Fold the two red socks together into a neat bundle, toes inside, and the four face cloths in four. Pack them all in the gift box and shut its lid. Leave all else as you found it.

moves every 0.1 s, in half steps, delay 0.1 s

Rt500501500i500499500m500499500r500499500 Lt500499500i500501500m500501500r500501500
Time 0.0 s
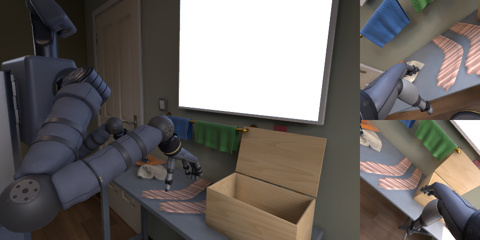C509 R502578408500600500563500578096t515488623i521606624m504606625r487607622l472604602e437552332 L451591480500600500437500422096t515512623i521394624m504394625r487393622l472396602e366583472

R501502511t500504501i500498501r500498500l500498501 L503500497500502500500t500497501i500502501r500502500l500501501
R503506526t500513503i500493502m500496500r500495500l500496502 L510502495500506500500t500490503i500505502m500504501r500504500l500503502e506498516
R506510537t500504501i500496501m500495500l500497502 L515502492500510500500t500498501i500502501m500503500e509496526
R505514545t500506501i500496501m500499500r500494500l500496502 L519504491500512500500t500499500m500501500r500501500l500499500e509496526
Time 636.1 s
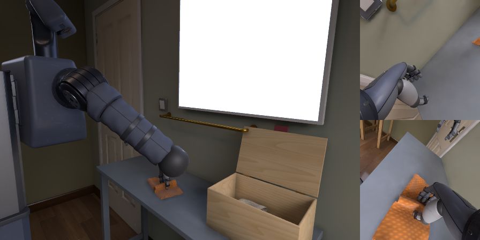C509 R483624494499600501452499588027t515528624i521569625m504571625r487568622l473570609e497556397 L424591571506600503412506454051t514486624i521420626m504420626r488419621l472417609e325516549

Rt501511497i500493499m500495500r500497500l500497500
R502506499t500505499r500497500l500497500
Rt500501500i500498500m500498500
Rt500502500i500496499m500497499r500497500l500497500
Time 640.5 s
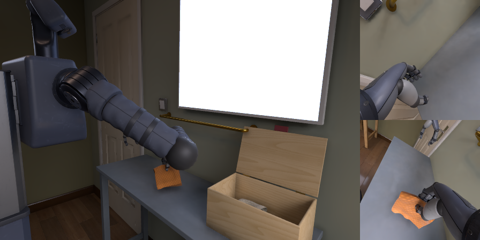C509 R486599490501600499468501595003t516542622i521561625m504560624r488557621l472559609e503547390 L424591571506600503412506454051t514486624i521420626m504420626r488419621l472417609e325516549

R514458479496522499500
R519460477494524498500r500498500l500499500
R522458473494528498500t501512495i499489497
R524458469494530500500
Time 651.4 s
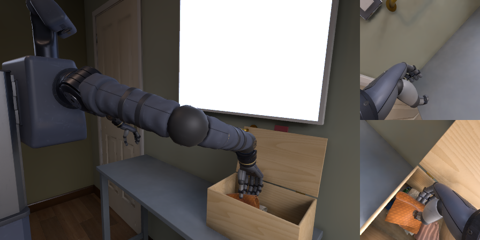C509 R562599430485597481562524575028t515525624i521568626m504569625r488569622l472571609e506523364 L424591571506600503412506454051t514486624i521420626m504420626r488419621l472417609e325516549

R500478500t500497500m500503500l500503500
R498472499502500499500i500502500
R498468499r500501500
R500468500502500499500
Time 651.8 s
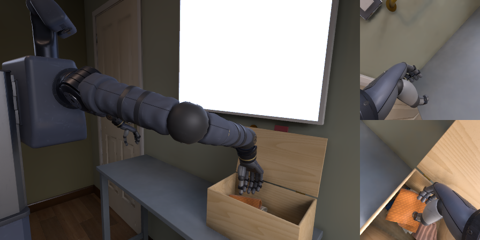C509 R562595430486597482562523575036t515522624i521572626m504572625r488573622l472575609e505520362 L424591571505600503412506454051t514486624i521420626m504420626r488419621l472417609e325516549

R500468500503500497500
R499468498503500497500
R498466493503500497500
R496466493505500497500
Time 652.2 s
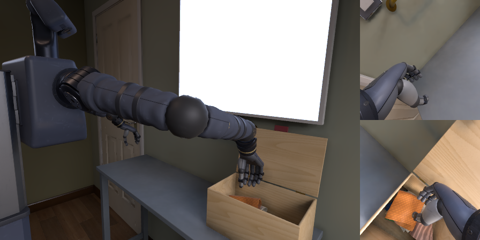C509 R562588430488598484562520576036t515521624i521573626m504573625r488573622l472575609e505517359 L424591571505600503412506454051t514486624i521420626m504420626r488419621l472417609e325516549

R497466491505502497500
R495466490505502497500
R495468488503502497500
R496470486503502497500
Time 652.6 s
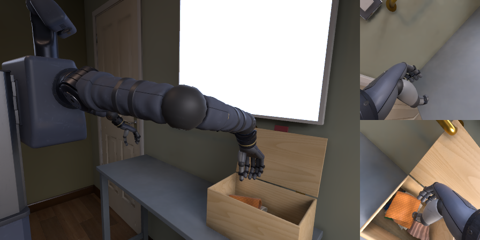C509 R561580429490599488564515576036t515521624i521573626m504573625r488573622l472575609e503511355 L424591571506600503412506454051t514486624i521420626m504420626r488419621l472417609e325516549

R495472488505502497500
R495474490505502497500
R497478491503502497500
R497488495
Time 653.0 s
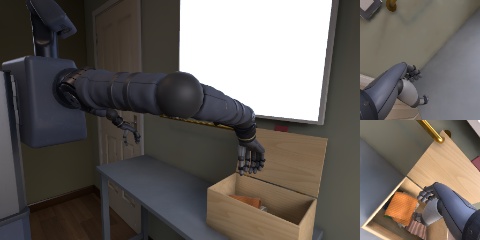C509 R560574426493599491565511575036t515521624i521573626m504573625r488573622l472575609e501505351 L424591571506600503412506454051t514486624i521420626m504420626r488419621l472417609e325516549

hold
hold
hold
Rt500498500i500502500
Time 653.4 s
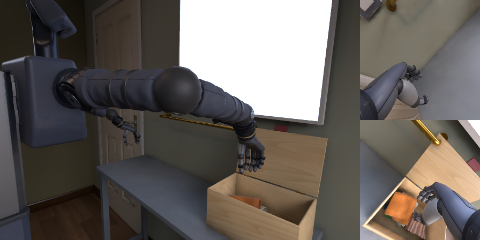C509 R560572425493599492566511575036t515521624i521573626m504573625r488573622l472575609e500503350 L424591571506600503412506454051t514486624i521420626m504420626r488419621l472417609e325516549

Rt500492501i499510501m500491495r500495498l500499500
Rt500480501i497521501m501475477r501477485l503485496
Rt500473500i495526499m501474462r502467464l506468481
Rt500475497i495521497m501483459r502474455l506467463
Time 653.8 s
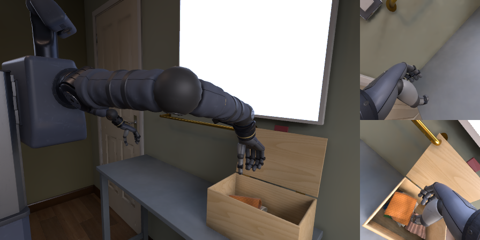C509 R560572425493599492566511575048t515508626i519588627m506554610r488557613l474565607e500503350 L424591571506600503412506454051t514486624i521420626m504420626r488419621l472417609e325516549

Ri498513497m500494475r501491463l506481459
Ri499505498m501498491r501499483l501497473
Rm501500495l500500488
Rr500500498
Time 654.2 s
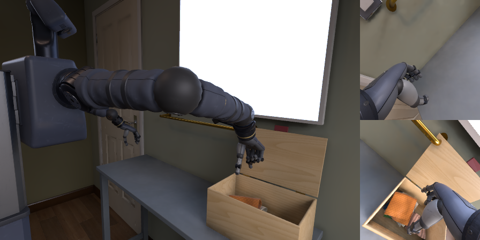C509 R560572425493599492566511575071t515488623i516605624m506543578r490540570l479539564e500503350 L424591571506600503412506454051t514486624i521420626m504420626r488419621l472417609e325516549

Ri499501500r500501496l500500497
Rm500500499r500500498l500500498
Rr500500498l500500498
Rr500500499
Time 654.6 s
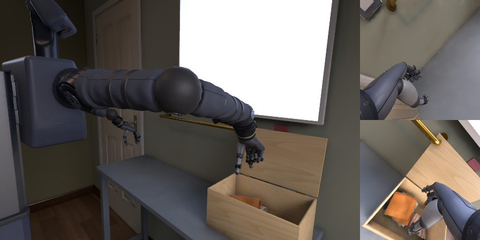C509 R560572425493599492566511575072t515488623i515606624m506544574r490540567l479539560e500503350 L424591571506600503412506454051t514486624i521420626m504420626r488419621l472417609e325516549

hold
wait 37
R501494498502506501500i500499500
R503488497503510503500t500501501
R503484497505512504500
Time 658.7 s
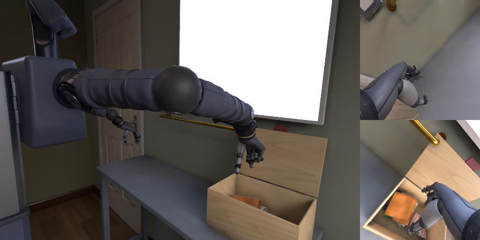C509 R560572425493599493568510573071t515488623i515605624m506544574r490540566l479539560e500503350 L424591571505600503412506454051t514486624i521420626m504420626r488419621l472417609e325516549

R503482497505514504500t500502501i500499501
R503482497505514504500
R503480497507516504500t500502501i500498501
R505480497507518504500
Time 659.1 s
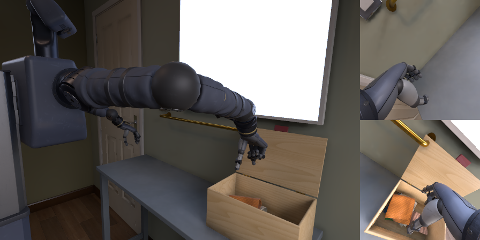C509 R561568425489599498575510566069t515489624i515604624m506544574r490540566l479539560e499501349 L424591571506600503412506454051t514486624i521420626m504420626r488419621l472417609e325516549

R506478495507518504500t500502501i500498501
R504478495510518503500
R506476495510520503500
R506478495509522505500t500506501i500496501m500500499l500500499
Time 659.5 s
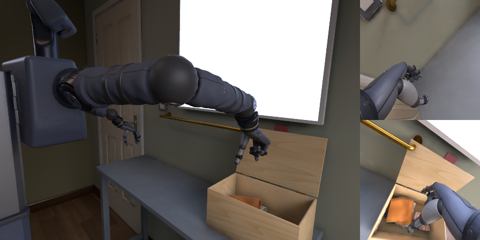C509 R562563424487599506583508555066t515491624i515602625m506544574r490540566l479539560e498498347 L424591571505600503412506454051t514486624i521420626m504420626r488419621l472417609e325516549

R505476497512522503500t500502500i500498500m499500500l501500500
R507476496512522503500t500506502i500494502l500500499
R507476496512522503500t501500500i500500499m500500501l500500501
R507476496512524501500t500501501i500497501m501500500l500501500
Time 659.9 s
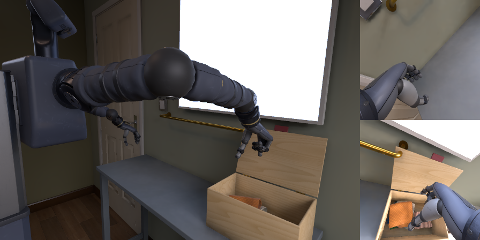C509 R564557424486597519592506538058t515497625i515597626m506544574r490540566l479539559e496495345 L424591571506600503412506454051t514486624i521420626m504420626r488419621l472417609e325516549

R509474497512524501500t500506501i500492501m501500497r500500498l500501498
R511474499512524501500t500499500i499500500m500499500r500501500l501500500
R511474499513524500500t500501500i500496500m500500499r500500499l500499500
R511476499513524498500t500496498i500504498m500500502r500500501l500499501
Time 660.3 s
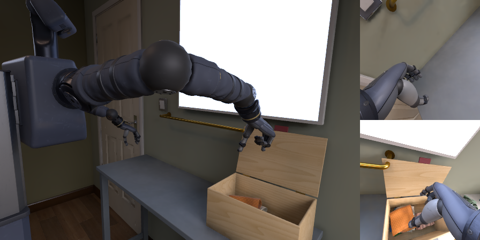C509 R566552424489595529597504523055t515498626i515594627m506543573r490540565l479539559e495493344 L424591571506600503412506454051t514486624i521420626m504420626r488419621l472417609e325516549

R511476499513524500500t500498500i500501500
R513476500515526500500t500506501i500494501m500500499r500500499l500500499
R515476500515526498500t500501500i500501500m499500500r500500501l500500501
R514478502513524498500t500504500i500496500m500500499r500501500l501500500
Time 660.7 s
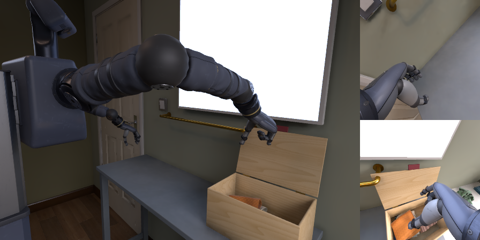C509 R569546424497591540600502504053t515499626i515591627m506543573r490540565l478539559e493491343 L424591571506600503412506454051t514486624i521420626m504420626r488419621l472417609e325516549

R513478504513524498500t500496499i500504499m500500501r500500501l500500501
R513480504514524496500t500500499i500501499
R513480504514524496500t500499500i500501500
R513480504513524498500t500507501i500493501m500500498r500500498l501501498
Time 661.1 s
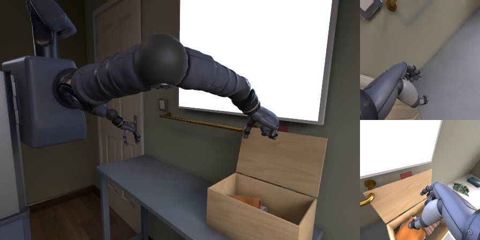C509 R572542425507587549599500486054t515499625i515593626m506543574r490540566l478539560e493490343 L424591571506600503412506454051t514486624i521420626m504420626r488419621l472417609e325516549

R513480504513524498500t500501500i500501500m500500501r499500500l501500500
R514482502514526496500t500503500i500496500m500500499r500500499l500500499
R513482504514526496500t500497499i500503499m500500501r500500501l500500501
R513482506514524496500t500500499i500500499
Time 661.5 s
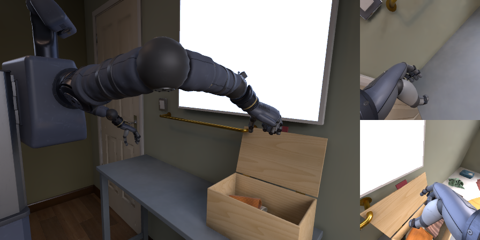C509 R576536426521580556593500465050t515502625i515590626m506543573r490540565l479539559e494492344 L424591571506600503412506454051t514486624i521420626m504420626r488419621l472417609e325516549

R515482506512522493500t500501499i500501499
R517484507512522493500t499499500
R516486509512522495500t500505500i501494500m500500499r500500499l500500499
R516488509510520495500t500502500i500499500m500500501r499500500l500499500
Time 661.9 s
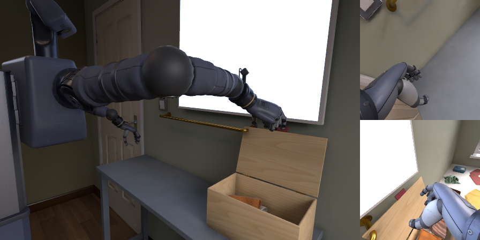C509 R580533428533574559587500451051t515501625i515590625m506543574r490540566l479539560e495495345 L424591571506600503412506454051t514486624i521420626m504420626r488419621l472417609e325516549

R516492511508518494500r500500501
R517494511508518494500m500500501r500500501l500500501
R519496514508516494500
R518498516508514494500
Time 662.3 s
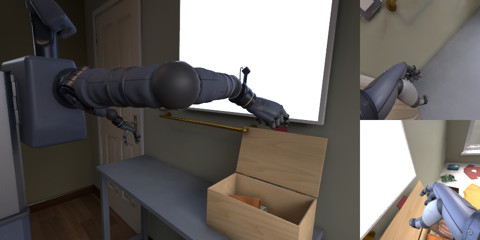C509 R584531430544568558579501439047t515504625i515589625m506543575r490540566l478539560e499501349 L424591571506600503412506454051t514486624i521420626m504420626r488419621l472417609e325516549

R518502518506512493500
R519504520504510495500
R524506524506508495500
R524508524506508495500
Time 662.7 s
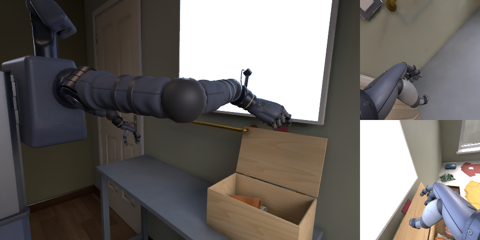C509 R589531434552564557574500433047t515504625i515589625m506543575r490540566l478539560e503508355 L424591571506600503412506454051t514486624i521420626m504420626r488419621l472417609e325516549

R520510523503506497500
R513506514
hold
hold
